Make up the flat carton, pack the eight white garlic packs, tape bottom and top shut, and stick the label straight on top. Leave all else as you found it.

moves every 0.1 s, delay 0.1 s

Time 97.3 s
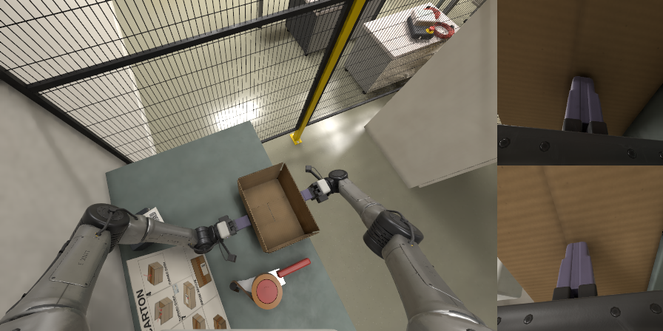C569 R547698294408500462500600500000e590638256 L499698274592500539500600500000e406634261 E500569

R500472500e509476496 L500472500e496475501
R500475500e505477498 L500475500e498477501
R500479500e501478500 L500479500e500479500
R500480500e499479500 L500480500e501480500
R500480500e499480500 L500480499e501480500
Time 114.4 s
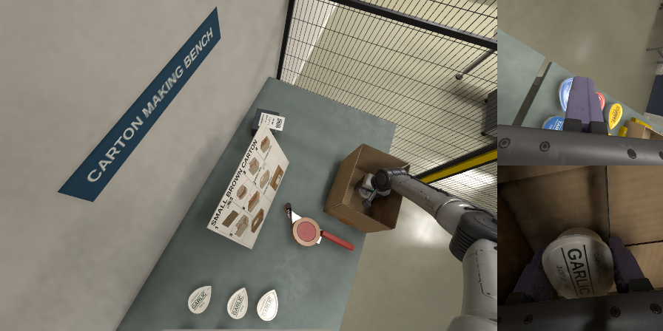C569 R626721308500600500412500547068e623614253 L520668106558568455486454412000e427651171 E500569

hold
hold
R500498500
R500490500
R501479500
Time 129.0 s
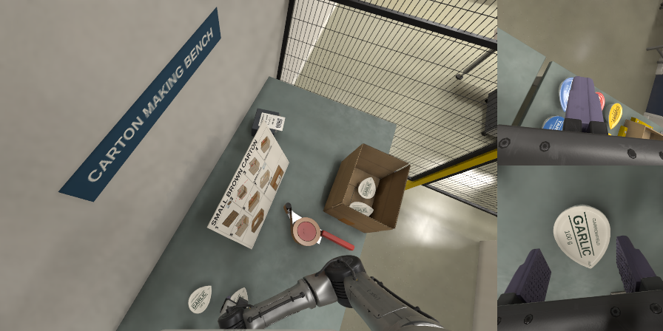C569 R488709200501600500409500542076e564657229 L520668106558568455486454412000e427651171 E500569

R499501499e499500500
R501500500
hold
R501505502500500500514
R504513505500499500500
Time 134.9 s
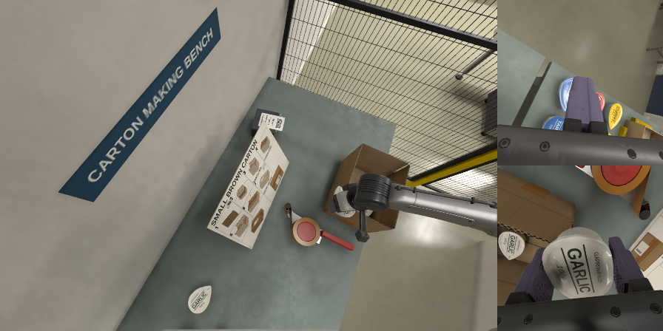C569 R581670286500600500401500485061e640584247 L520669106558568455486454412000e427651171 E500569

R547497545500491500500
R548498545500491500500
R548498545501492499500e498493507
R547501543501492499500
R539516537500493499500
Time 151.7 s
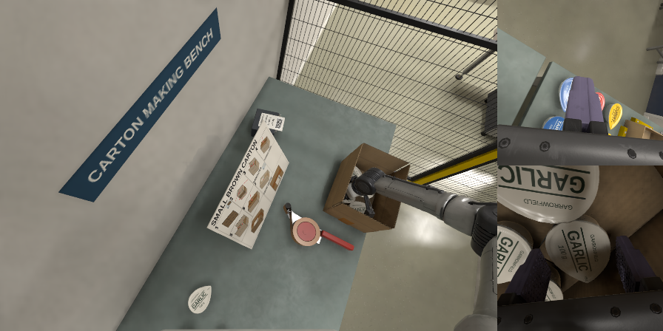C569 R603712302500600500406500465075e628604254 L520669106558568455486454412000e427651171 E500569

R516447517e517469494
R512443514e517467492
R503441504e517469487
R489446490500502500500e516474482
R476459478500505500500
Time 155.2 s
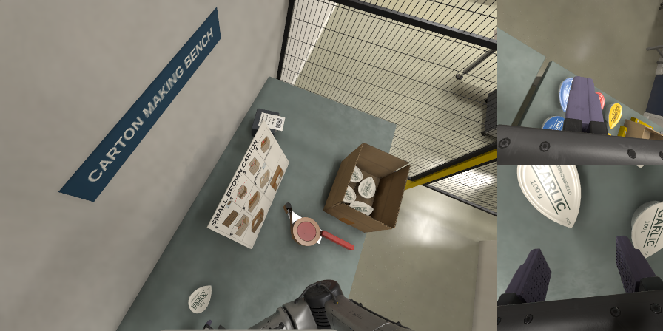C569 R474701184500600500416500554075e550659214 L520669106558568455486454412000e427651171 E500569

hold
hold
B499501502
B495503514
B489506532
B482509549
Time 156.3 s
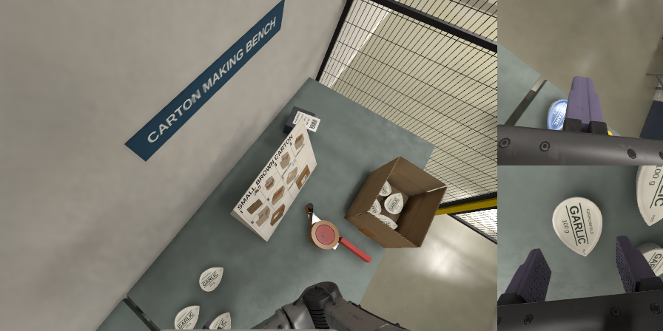C569 R473702184499600500416499554075e549659213 L520668106558568455486454412000e427651171 E500569

hold
hold
hold
hold
hold
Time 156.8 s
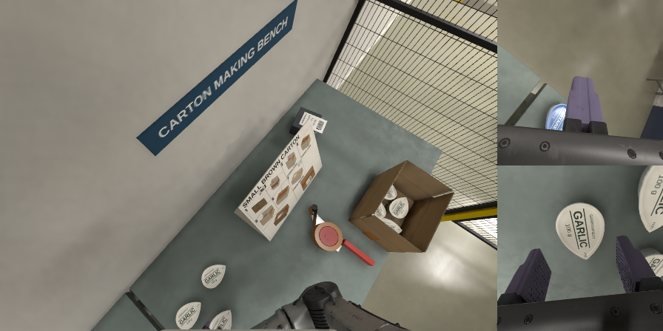C569 R473702184500600500416500554075e549659213 L520669106558568455486454412000e427651171 E500569

R500509501500500500515
R501520501500501500500
R501529502
R501532502500502500500e500500500
R501531502
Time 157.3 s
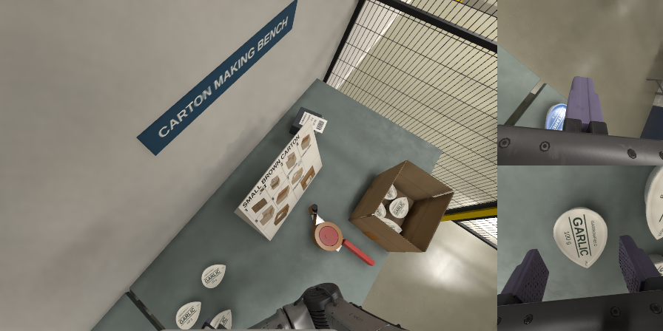C569 R473711184500600500416500555090e550659212 L520669106558568455486454412000e427651171 E500569

R501527501
R500523500
R500518500
R500510500
hold
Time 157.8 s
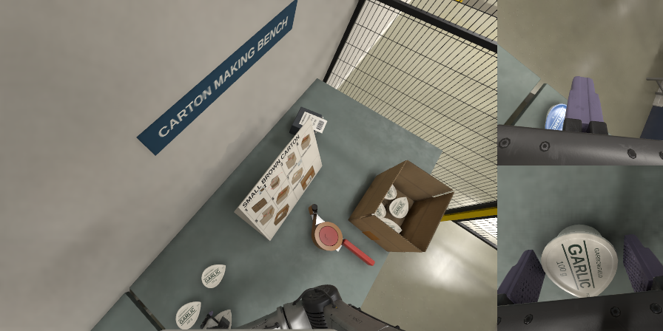C569 R474723185500600500417500556090e549659211 L520669106558568455486454412000e427651171 E500569

hold
hold
R500500500500500500471
hold
hold
hold
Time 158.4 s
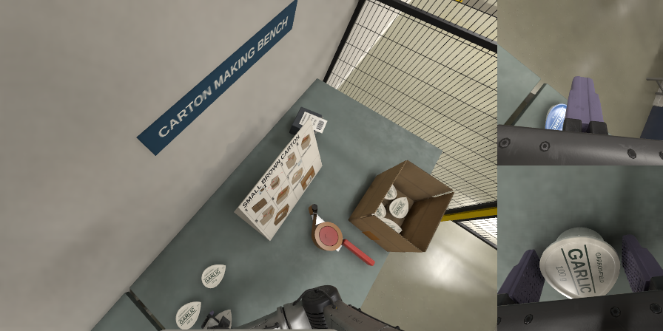C569 R474723185500600500417500556078e549659211 L520669106558568455486454412000e427651171 E500569

hold
hold
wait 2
R500499500
R500490500e501500504
R502478501e504500506
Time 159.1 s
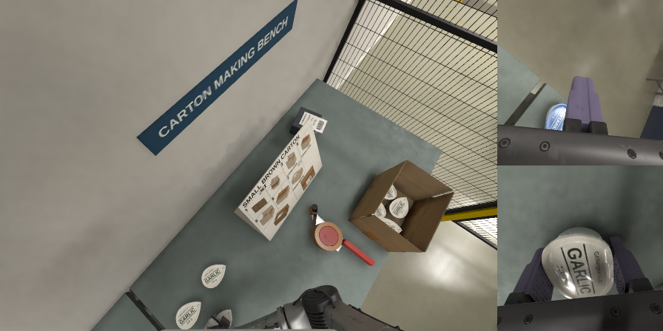C569 R474722185500600500417500556062e549659211 L520669106558568455486454412000e427651171 E500569

R509461505e513500510
R519451512e522500513
R535458521e536499519 L501500500
R547471529500501499500e548496523
R556480533e556491525
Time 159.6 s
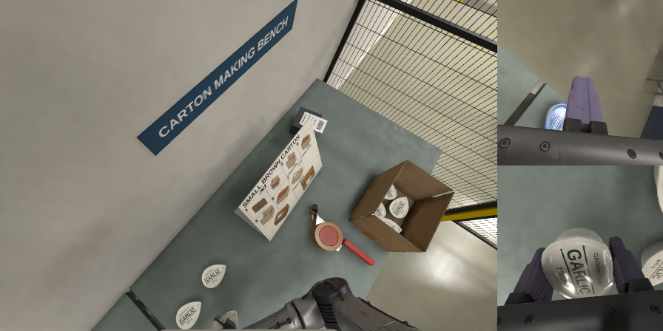C569 R481704189499600500417499556062e558659217 L520668106558568455486454412000e427651171 E500569

R557482534500501500500e559486525
R556484534500501500500e560482524
R556485534e559477523
R557484534500501499500e560472521
R556484534e560466518
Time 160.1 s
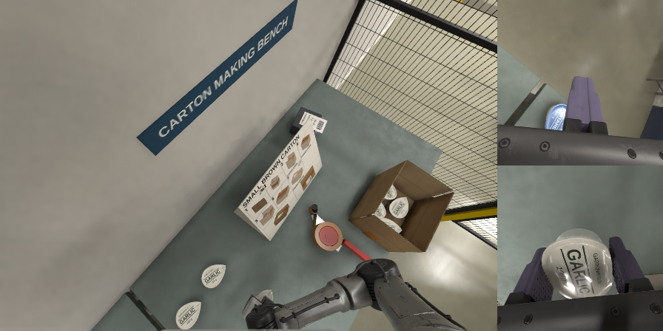C569 R513694208499600500418500557062e595648231 L520669106558568455486454412000e427651171 E500569

R556484534501502500500e560460514
R556484534e559455510
R556484534500501499500e557450506
R556484534e554445502
R556484533500501500500e551440496
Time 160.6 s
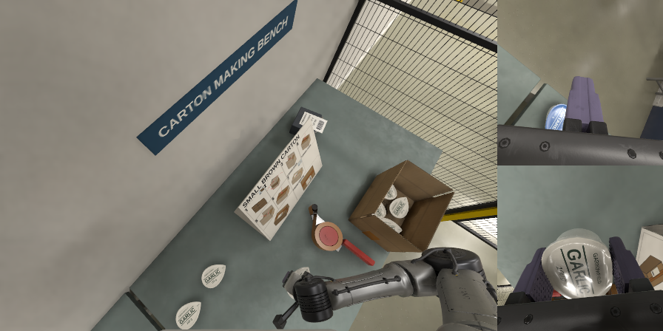C569 R539686224500600500419500559062e619630236 L520668106558568455486454412000e427651171 E500569

R557484533e546438490
R557484534500501500500e540438485
R556484534500501500500e533440480
R556484533500502500500
R556483534
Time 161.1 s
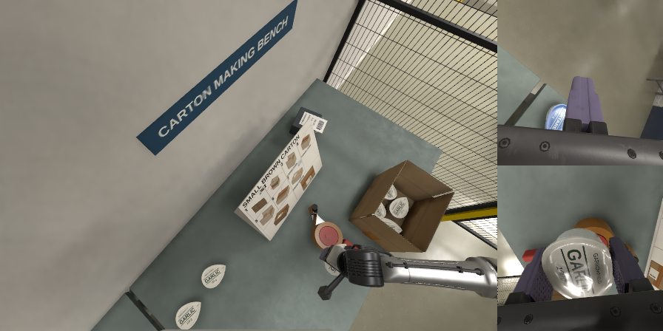C569 R571677243499600500420500560062e645592227 L520668106558568455486454412000e427651171 E500569

R556485534500501499500
R557487534
R557489534501501500500
R558491534501501500500
R557493534500501500500
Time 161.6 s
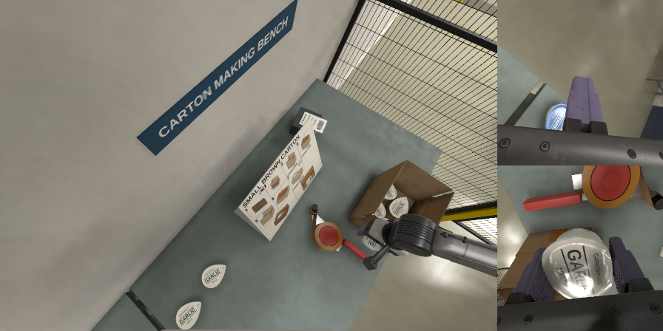C569 R601670260500600500422500562062e650574216 L520669106558568455486454412000e427651171 E500569

R557495535500501500500
R558497535
R558498535500501499500
R557499534500501499500
R556501534
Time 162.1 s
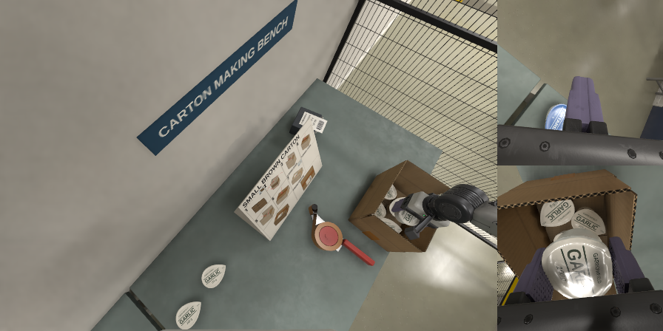C569 R628669276500600500423500563062e650573216 L520668106558568455486454412000e427651171 E500569

R550514529500501500500
R540531524
R522550514500501499500e490528531
R508560504e487531529
R506561495e487532523
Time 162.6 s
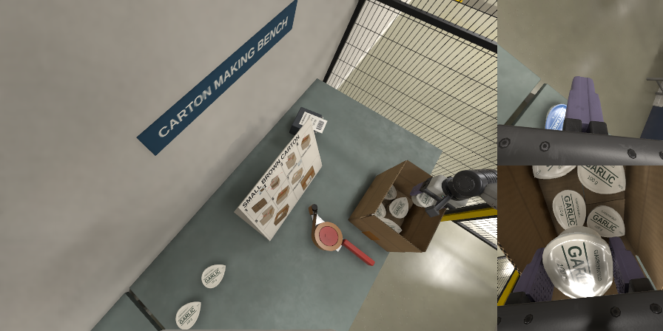C569 R651683290499600500424500565062e646585230 L520668106558568455486455412000e427651171 E500569

R511557489
R511549491
R506541494
R502531497
R500520498
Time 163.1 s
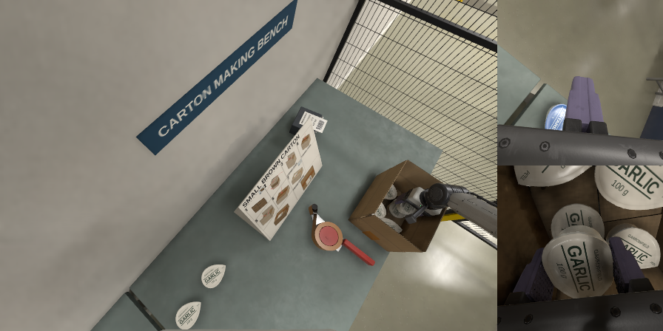C569 R655707287500600500424500565062e640598236 L520668106558568455486454412000e427651171 E500569

R500509499
hold
hold
hold
R500500500500500500513
hold
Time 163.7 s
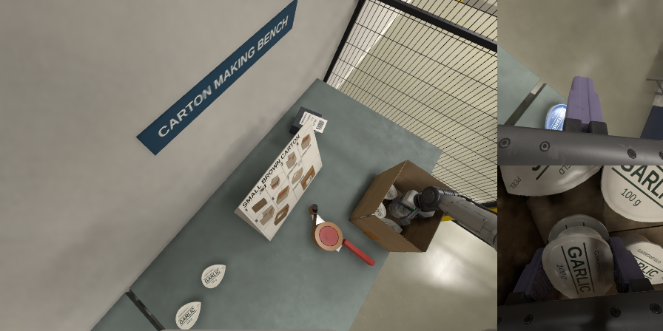C569 R655712287500600500424500565062e638603238 L520668106558568455486454412000e427651171 E500569

hold
hold
hold
hold
R500494500
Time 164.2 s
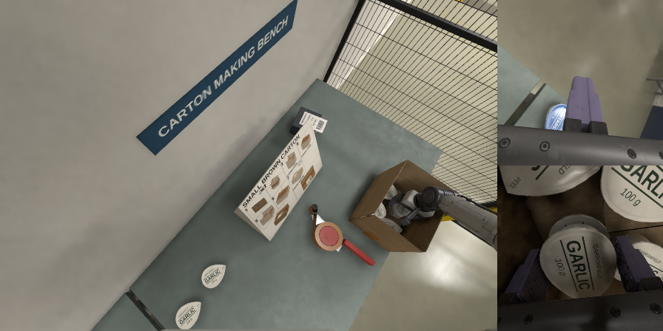C569 R655712287500600500424500565075e638603238 L520668106558568455486454412000e427651171 E500569

R501485500
R497470503
R490456508
R487445510
R491439506
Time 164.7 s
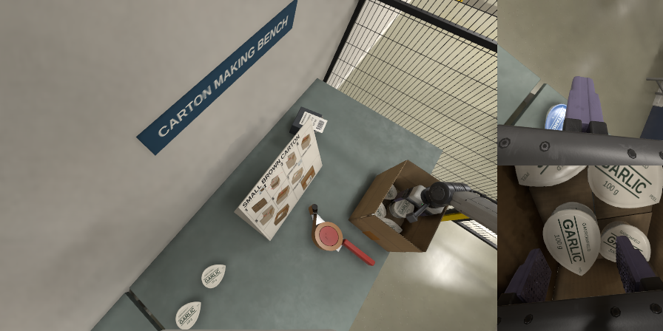C569 R652695289500600500424500565075e644590232 L520668106558568455486454412000e427651171 E500569

R489439500
R479445494
R462462488500501501500
R448483482
R439497478499502501500
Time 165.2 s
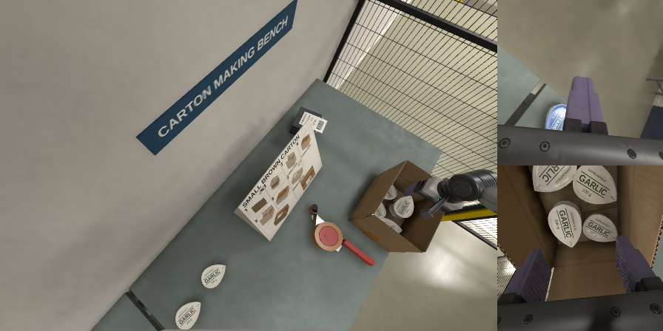C569 R640672286500600501424500566075e649577222 L521668106558568455486454412000e427651171 E500569

R436502477
R436502478500502500500e499503505
R436503478500502500500e497507511
R437504478500502501500
R437506477
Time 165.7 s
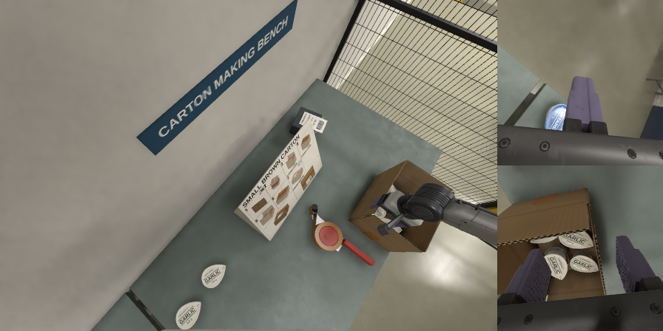C569 R608673275501600500427500568075e649578222 L520668106558568455486454412000e427651171 E500569

R438508478500502500500
R438510479500502500500
R438513478500502501500
R439515478500502501500e477540529
R439516478500502500500e472543531
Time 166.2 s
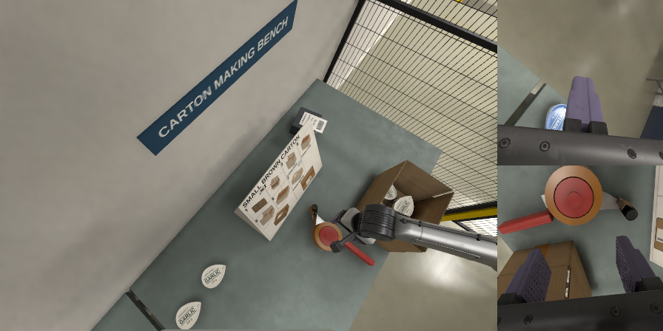C569 R576678263500600500429500570075e643592233 L520669106558568455486454412000e427651171 E500569

R439516479500502500500
R439516479
R439516478499502500500
R439517478e452549518
R439517479500502500500e448546515
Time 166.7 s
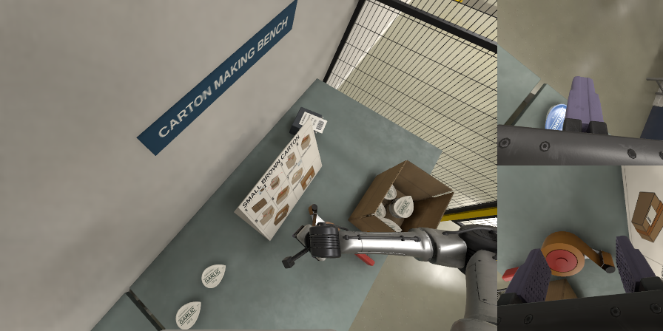C569 R544687252500600500431500573075e625617247 L520669106558568455486454412000e427651171 E500569

R440516479e446543510
R440516478500502501500e443540505
R440516478500502501500e442537500
R440516478500502500500e440533496
R439516478e438529493
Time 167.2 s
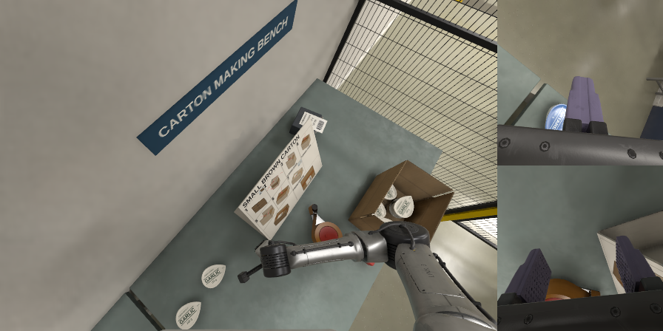C569 R510696240500600500434500575075e590642250 L521668106558568455486454412000e427651171 E500569

R439516479500501500500e439525490
R440516479500502501500e440521487
R440516478500502501500e440516485
R440516478500502500500e440512483
R441515479500502500500e441508481
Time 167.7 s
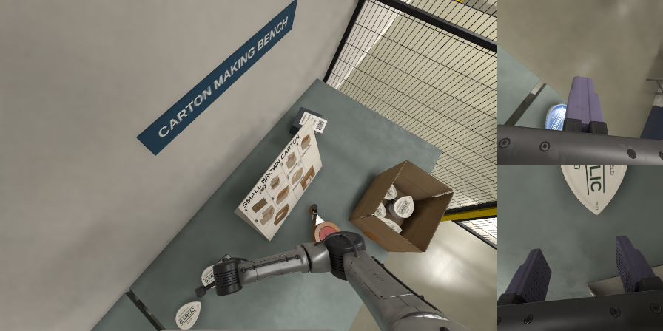C569 R481704230500600500436500577075e564651246 L521668106558568455486454412000e427651171 E500569

R450513482e450504482
R463509487500501501500e464501486
R479506492
R492502497
hold
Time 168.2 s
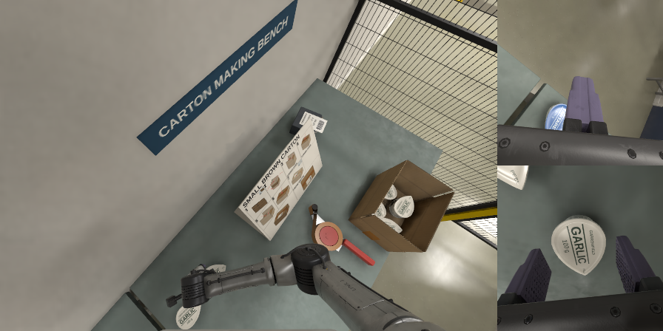C569 R461709223500600500438500578075e541653237 L520668106558568455486454412000e427651171 E500569

R500500501
R500500501
hold
R501501500500500500515
R504509501500501500500
R508517502500502500500
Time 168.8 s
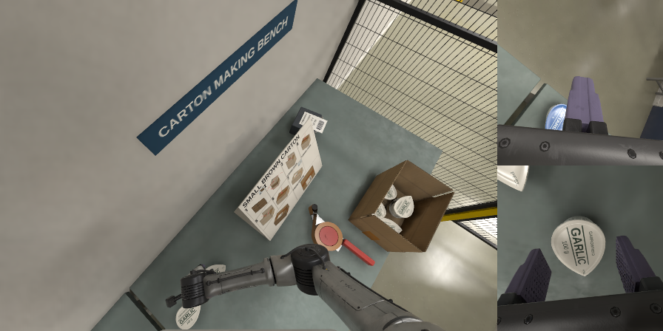C569 R461709223500600500438500578075e541653237 L520668106558568455486454412000e427651171 E500569

R508523502500502500500
R504525501e500501496
R500523501500501500500e496500497
R500518500
R501511500
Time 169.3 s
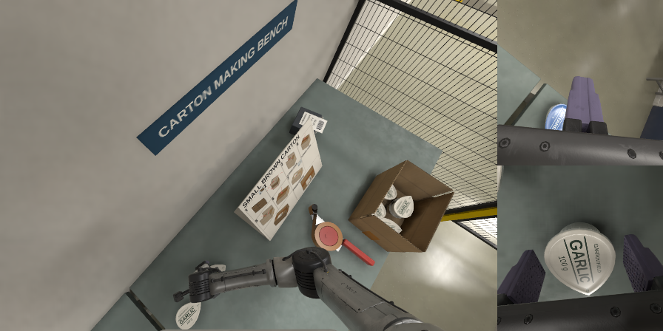C569 R464720224500600500440500580090e542654235 L520668106558568455486454412000e427651171 E500569

hold
hold
hold
R500500500500500500471
hold
hold
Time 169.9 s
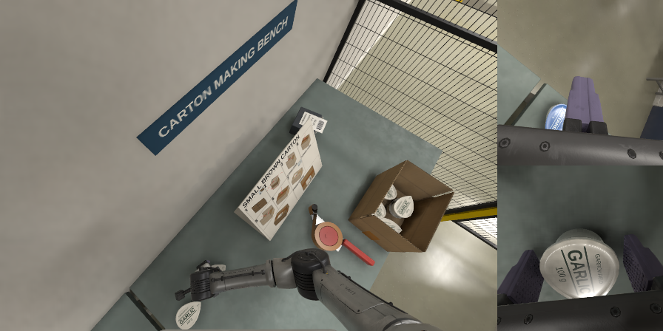C569 R464723224500600500440500580090e542654234 L520668106558568455486454412000e427651171 E500569

hold
hold
hold
R500499500
R500491500
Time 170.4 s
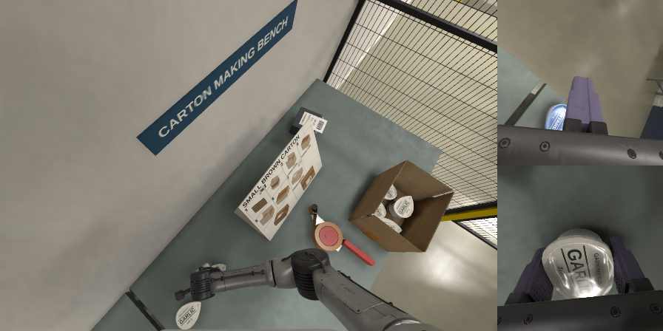C569 R464723224500600500440500580062e541654234 L520668106558568455486454412000e427651171 E500569

R502479500
R508463502500501500500e517502501
R518453506500502500500e526503501
R535457511500504500500e540501505
R550468515500506500500e551498509
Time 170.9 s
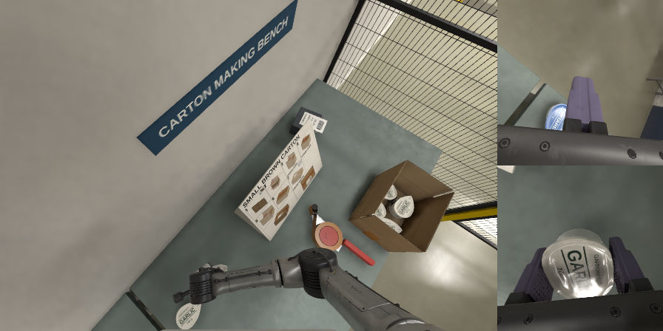C569 R469707225499600500442500581062e553655236 L520668106558568455486454412000e427651171 E500569

R559478518500508499500e558495509
R561483519500508499500e560492507
R561484519500508499500e561488505
R561484518500508500500e561484503
R561484518500508500500e560479501
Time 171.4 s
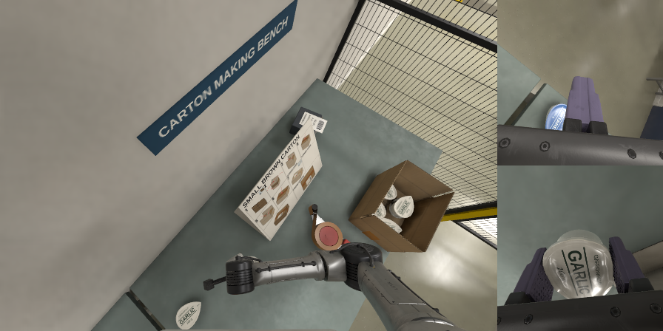C569 R499696234500600500453500588062e584650239 L520668106558568455486454412000e427651171 E500569

R560484518500508499500e559475499
R560484519500508499500e558471497
R560484518500507500500e558466494
R560484518500507500500e557461492
R561484518500508499500e554457490
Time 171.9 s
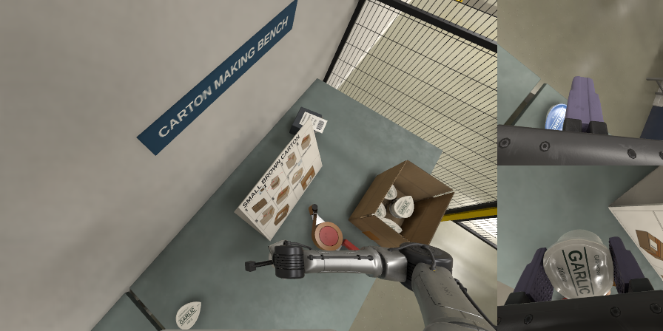C569 R527688243499600500465500594062e609638238 L520668106558568455486454412000e427651171 E500569

R560484519500508499500e551453488
R560483519500508500500e548449486
R560483518500508500500e544446483
R560484518500508500500e539445481
R560484518500507500500e533444480
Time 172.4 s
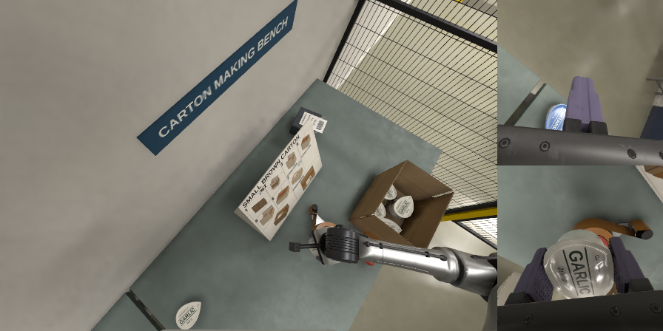C569 R558679252500600500479500598062e635613231 L520669106558568455486454412000e427651171 E500569

R561484518500507500500
R561485519500508499500
R561487519500508499500
R561489519500508500500
R562491519500508500500
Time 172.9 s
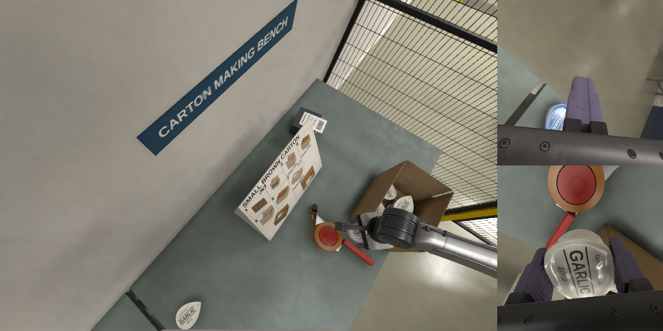C569 R593671263500600500494500600062e649582218 L520669106558568455486454412000e427651171 E500569

R562494519501508500500
R561496519501508500500
R562497518500508500500
R562498518500508499500
R561504518500508499500
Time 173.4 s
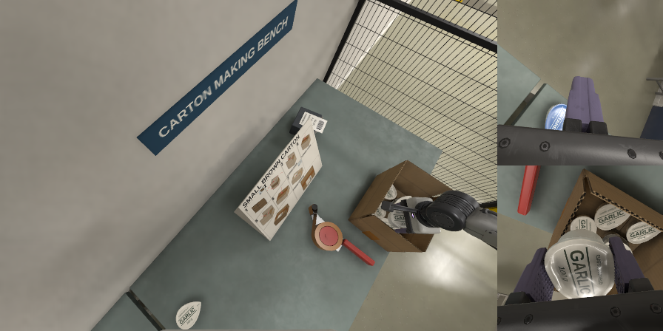C569 R622669271499600500507500600062e650572214 L520669106558568455486454412000e427651171 E500569

R555513517500507500500
R537533511500505500500
R516552504
R500562496
R492558491e491534514
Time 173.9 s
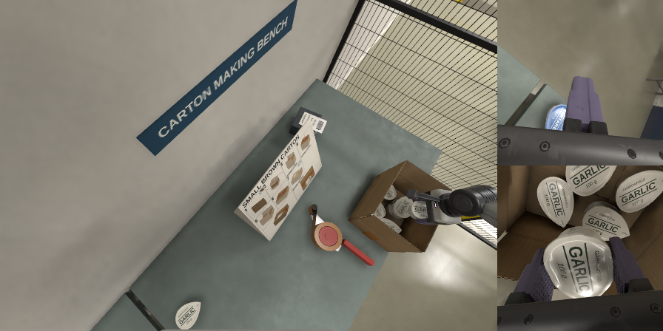C569 R645681278500600500517500599062e649580218 L521669106558568455486454412000e427651171 E500569

R484546480
R478534473
R482532476
R490533487
R496527496
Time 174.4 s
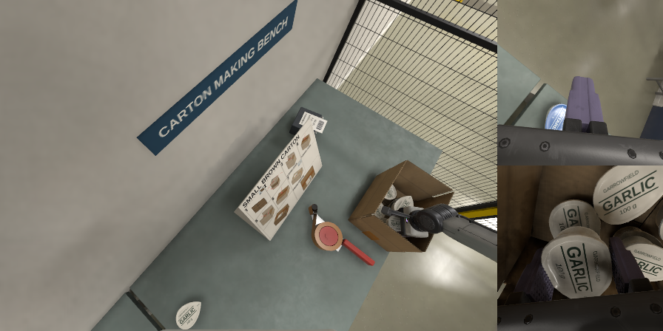C569 R638706268500600500517500599062e645595221 L520669106558568455486454412000e427651171 E500569

R498517499
R500508499
hold
hold
hold
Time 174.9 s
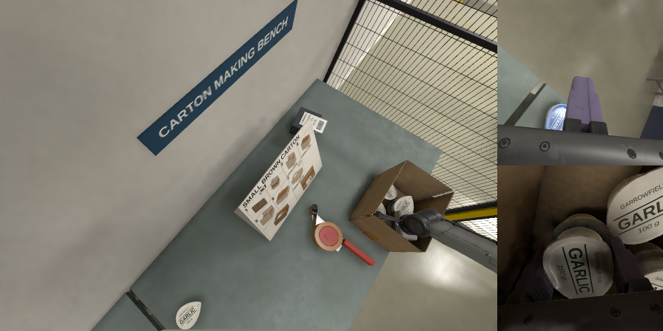C569 R637712268500600500517500599062e644599222 L520669106558568455486454412000e427651171 E500569

hold
R500500501500500500513
hold
hold
hold
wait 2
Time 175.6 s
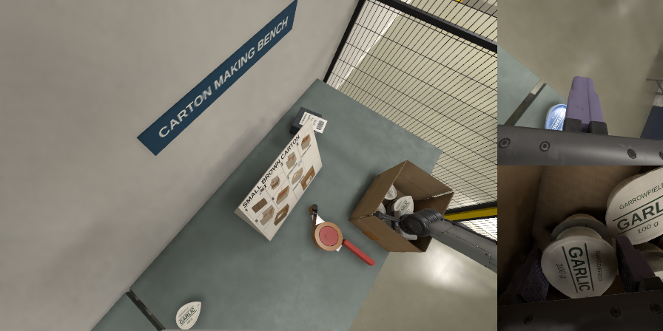C569 R637712268500600500517500599075e643599222 L520669106558568455486454412000e427651171 E500569

R500495499
R500485500
R505473506
R514464517
R519457524
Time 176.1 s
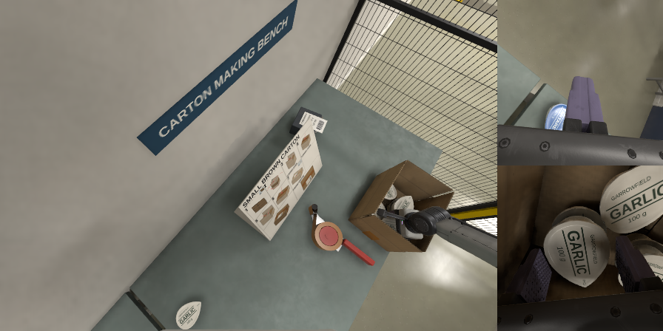C569 R639703271500600500517500599075e646592221 L520669106558568455486454412000e427651171 E500569

R518452525
R512446517
R503441505
R488450487500497500500
R470470470500494500500
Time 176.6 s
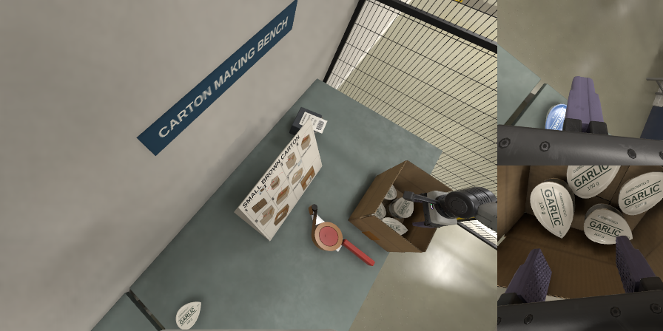C569 R644677277500600500517499599075e649579217 L520669106558568455486454412000e427651171 E500569

R457489459499492501500
R452499454499492501500
R452503454500492500500
R452505453500491500500
R452506454500491501500
